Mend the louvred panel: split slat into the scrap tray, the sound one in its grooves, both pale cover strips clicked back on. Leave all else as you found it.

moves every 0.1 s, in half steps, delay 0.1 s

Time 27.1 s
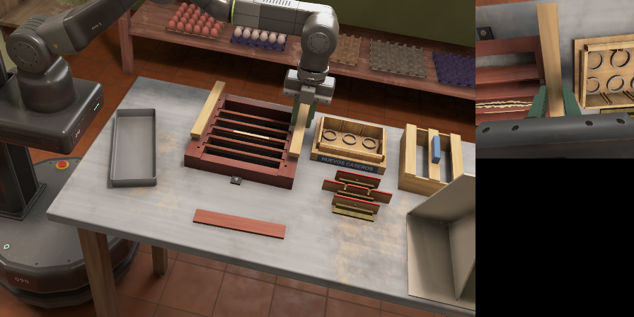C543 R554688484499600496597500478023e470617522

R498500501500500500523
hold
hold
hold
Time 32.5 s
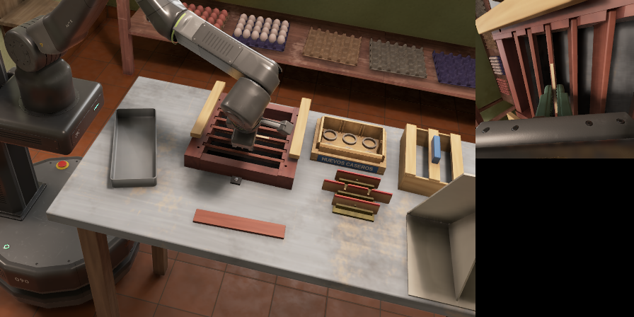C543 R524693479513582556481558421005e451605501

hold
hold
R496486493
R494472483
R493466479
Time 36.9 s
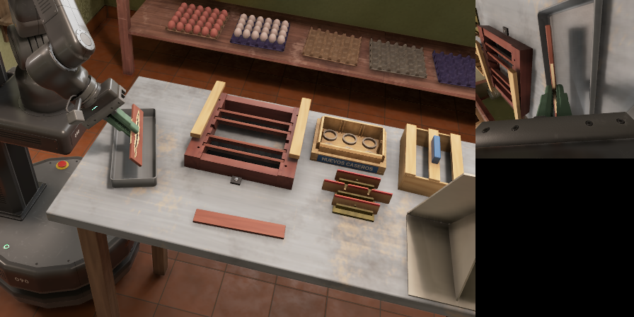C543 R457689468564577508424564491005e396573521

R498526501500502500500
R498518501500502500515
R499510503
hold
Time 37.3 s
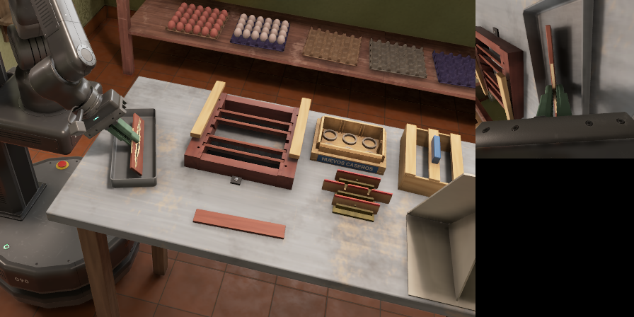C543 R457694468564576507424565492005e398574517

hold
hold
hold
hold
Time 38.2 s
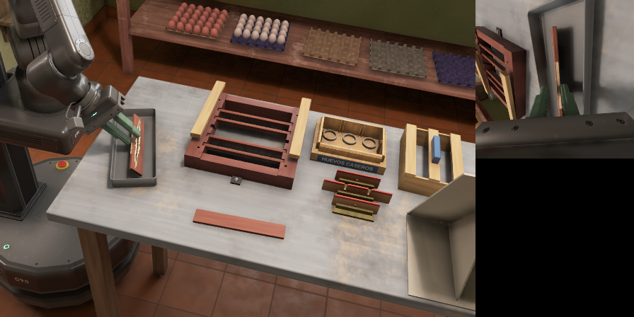C543 R455686468563577508423563489020e394572524

R511440488489474512500
R531462473488472515500
R548482461487470513500
R557494456487468513500
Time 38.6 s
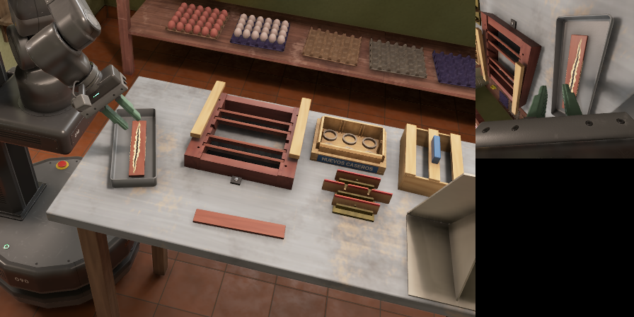C543 R461676463553584513422554467056e397572523

R560498452488468515500
R557498451485468513500
R556496452485468513500
R554496454487470513500
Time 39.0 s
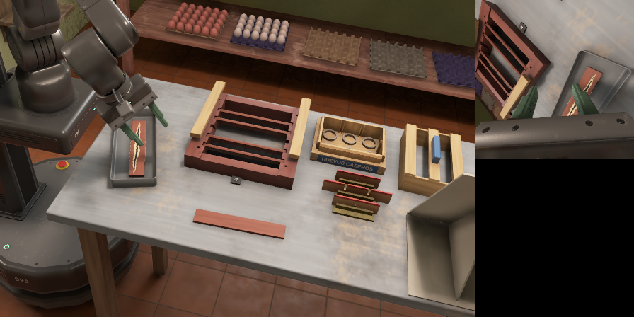C543 R473676453541590516427543446056e409577512

R554498454487470513500
R554496454485468513500
R556496452485468513500
R556496452485470513500
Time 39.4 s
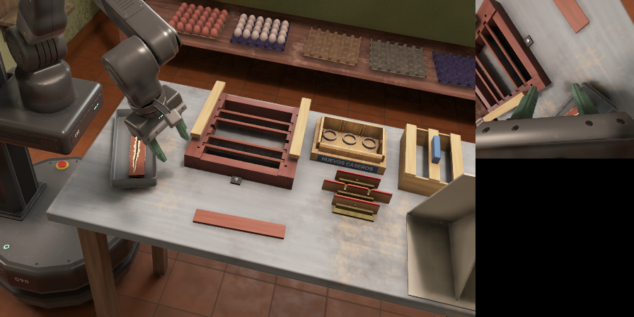C543 R485675442527595515439529426056e422585503

R554496452485470513500
R554494452487470513500
R556496452487470513500
R555496450485468513500
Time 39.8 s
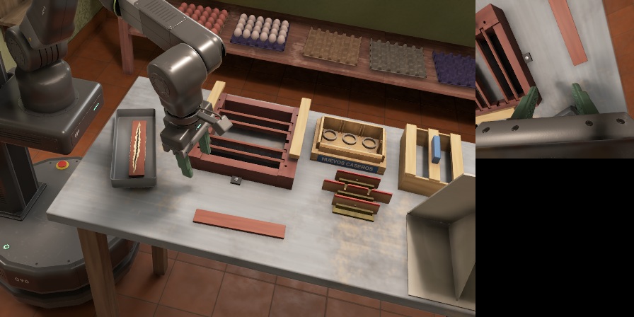C543 R499675429512599509459513410056e436596495

R555494450485468513500
R554494452487472513500
R542496461491478510500
R529496473493484504500
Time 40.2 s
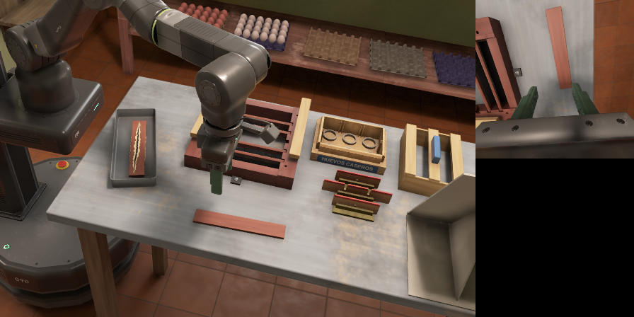C543 R510674419501600502477503403056e450612488

R513496489496492501500
hold
hold
hold
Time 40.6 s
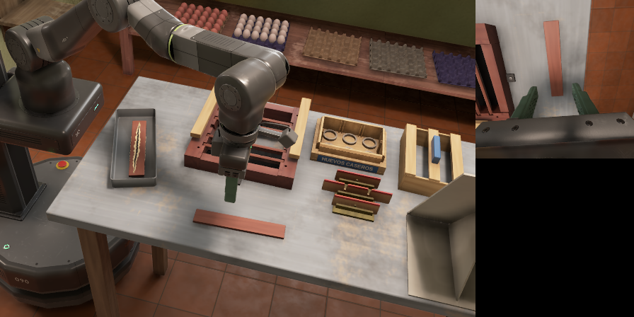C543 R513674417500600500482500402056e452616487

hold
hold
R499496503
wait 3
R499514503
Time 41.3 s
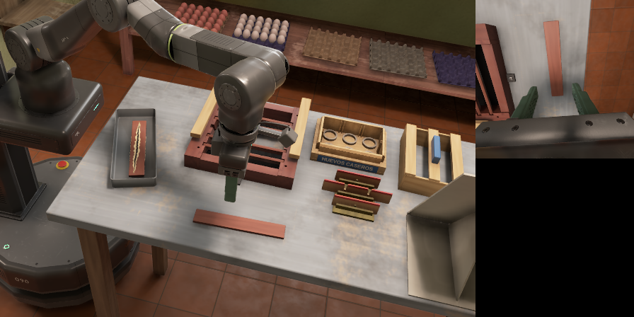C543 R513673417500600500482500402056e452616487

R498534501
R500558500
R500574500
R499574503
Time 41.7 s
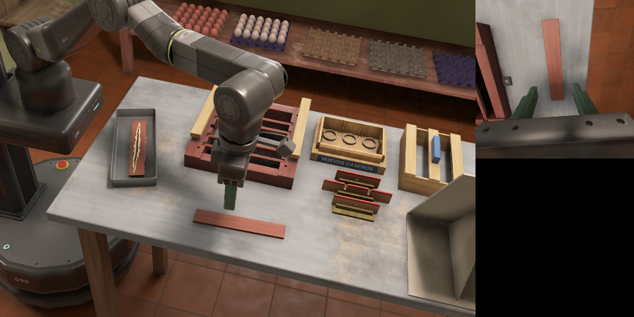C543 R513683416500600501482500402056e452617486

R499566503
R499546503
R499530503
R499520503
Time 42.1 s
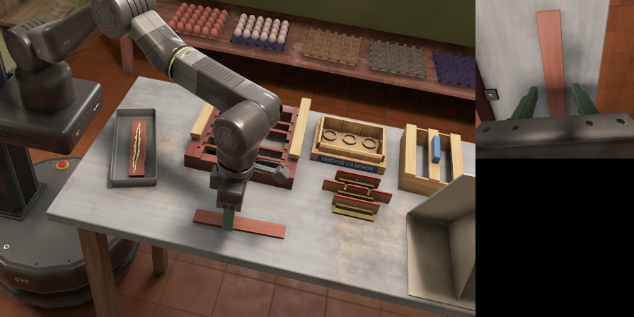C543 R513697416500600500482500402056e454619485

R499516503
hold
R498500501
R498498501498500501473
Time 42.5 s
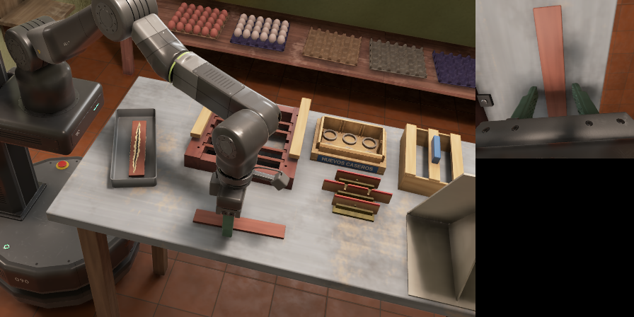C543 R513700416500600500482500402056e454620485

hold
hold
hold
hold
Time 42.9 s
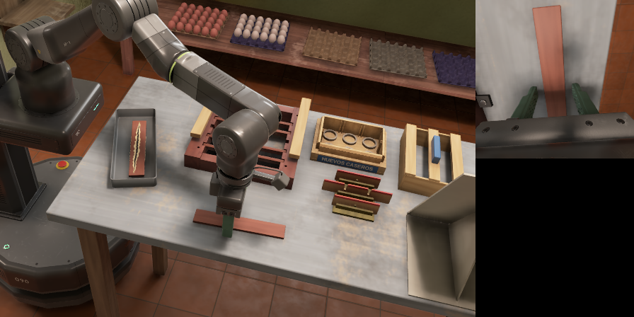C543 R513700416500600500482500402034e454620485

hold
hold
R499496503500500500494
hold
R499498503
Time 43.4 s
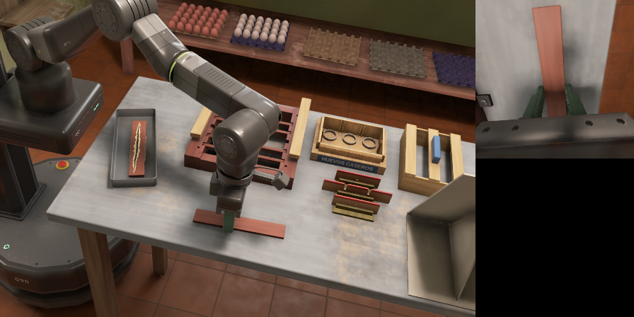C543 R513700416499600500482500402033e454620485

hold
R499494503
R499478503
R499454503
R499428503
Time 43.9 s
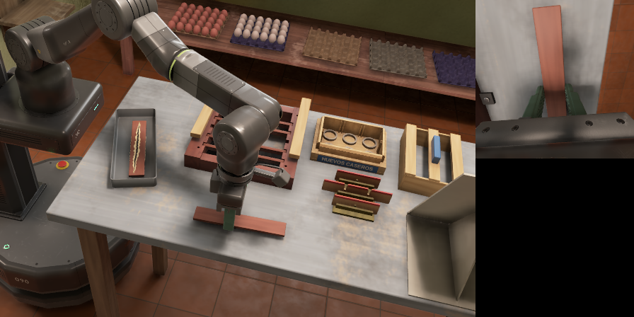C543 R513695416499600500482500402033e453619485

R498410507
R501420534500502500500
R505444566
R509470590500502500500
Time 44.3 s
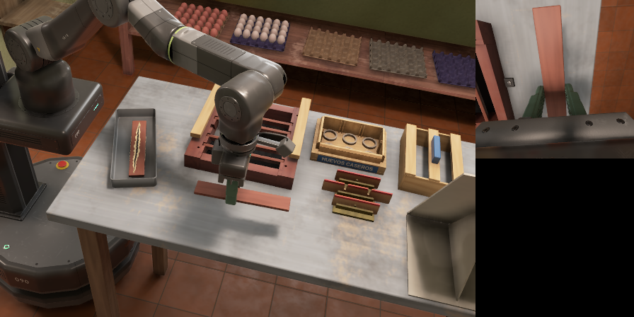C543 R514679423500600500481500402033e451611491

R509490602
R509498607500502500500
R509500607
R509500607500502500500
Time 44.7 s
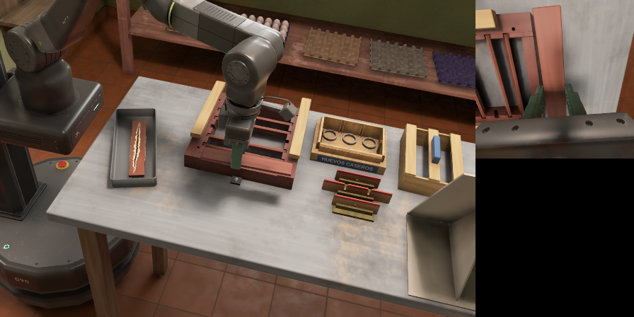C543 R516678449500600499480499402033e447599505

R509500607502504499500
R508498605
R508500605500502500500
R509500601500502500500
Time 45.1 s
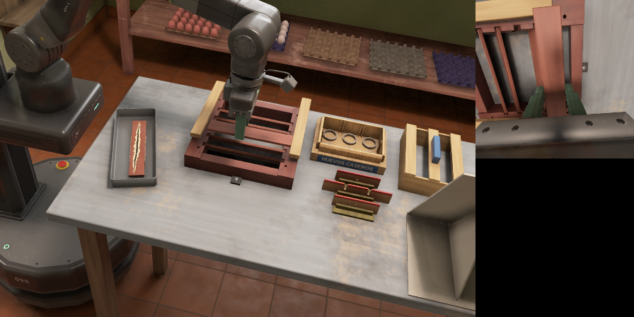C543 R518679470500600500478499402033e444592518

R507502590
R503512558
R501522527500502500500
R501516508
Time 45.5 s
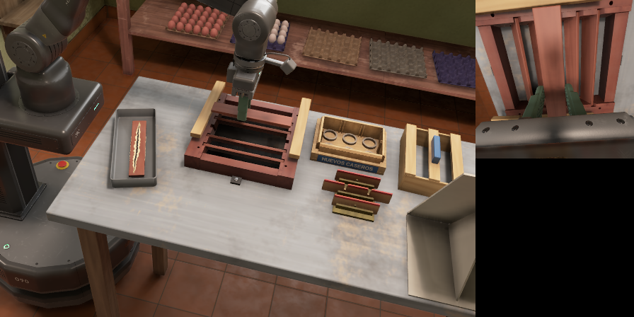C543 R519681483500600499477499403033e443590524

R499504503
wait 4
R497500499
hold
hold
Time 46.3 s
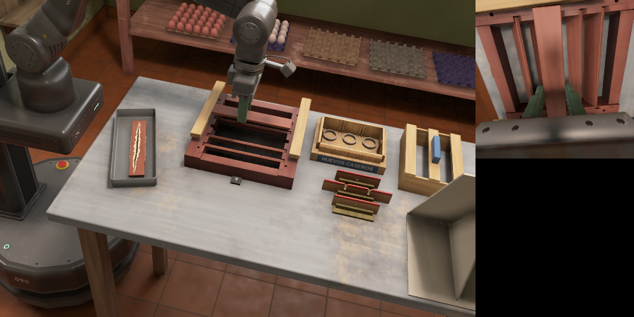C543 R519682483500600500477499403033e443590524

hold
R498512501
R498524501
R500528500
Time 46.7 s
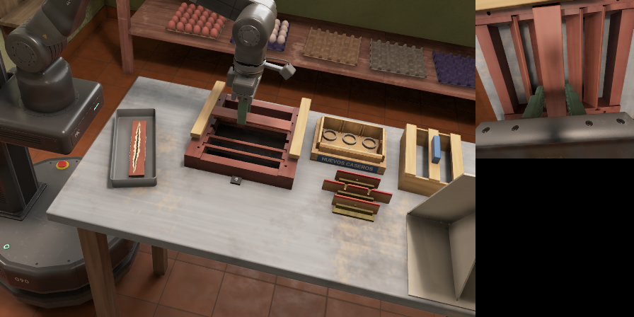C543 R519685483499600500477499403033e444591524

R498522501
R498518501
R498514501502500499510
R498508501502500499509
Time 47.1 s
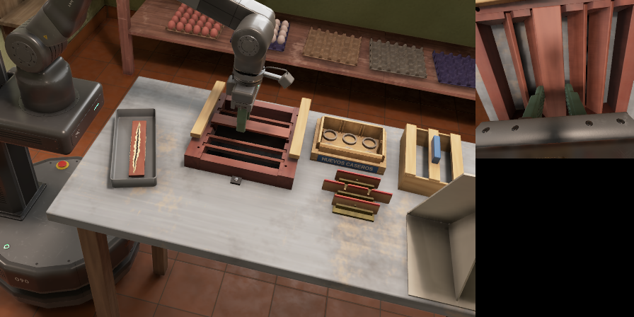C543 R519690483500600500477500403033e445592523

hold
hold
hold
R499498503508500497500
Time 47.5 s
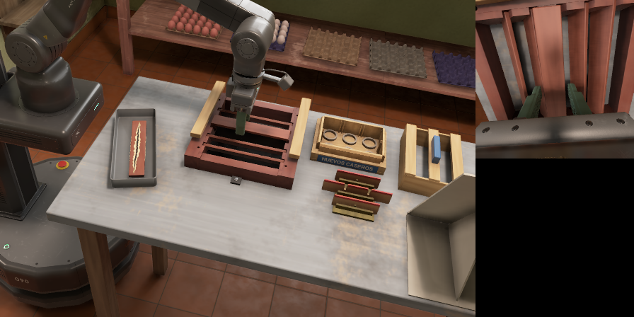C543 R519690483500600500477500403042e446592523

R499500503515500495500
R498500501523500494500
R499500503530500494500
R499500503533500491500
